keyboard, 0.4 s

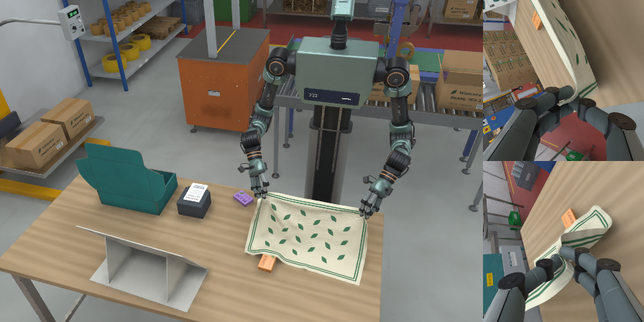R 42 1102 1170, 17 66 -73, -50 70 52, 0, tips 0 -9 145, 12 4 147, -12 4 146. L 419 1102 1054, -55 66 -51, 62 73 28, 0, tips 0 14 144, 12 4 145, -12 7 144. Base. Camera 1297, -2 62 78, 100 4 0

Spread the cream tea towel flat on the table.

R> d20 f55 w66 i1 e3 l3 L> d20 f55 w65 k1 e1 l1
